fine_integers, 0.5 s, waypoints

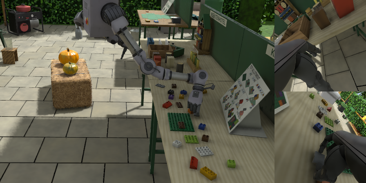R 438 -586 12, -1 -1 -100, -60 -80 1, 15, tips 15 25 108, 23 65 110, 5 45 63, -12 42 57, -28 40 51. L 344 484 25, 0 0 -100, -100 0 0, 96, tips 15 12 123, 26 -105 124, 5 -106 125, -16 -106 122, -40 -102 103. Base. Camera -388 -1922 819, 30 86 -40, 95 -31 4
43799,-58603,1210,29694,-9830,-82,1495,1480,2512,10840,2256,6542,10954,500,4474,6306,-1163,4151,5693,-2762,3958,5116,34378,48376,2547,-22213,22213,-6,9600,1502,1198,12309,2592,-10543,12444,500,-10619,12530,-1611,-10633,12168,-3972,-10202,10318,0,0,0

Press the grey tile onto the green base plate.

40637,-58629,4210,30293,-7618,-31,43,1589,3145,10636,2163,5892,10691,500,4482,6284,-1162,4243,5601,-2750,4010,5063,34349,48343,2547,-22205,22214,-6,9600,1500,1195,12310,2592,-10540,12445,500,-10617,12531,-1611,-10632,12168,-3972,-10201,10319,-1,-16,0
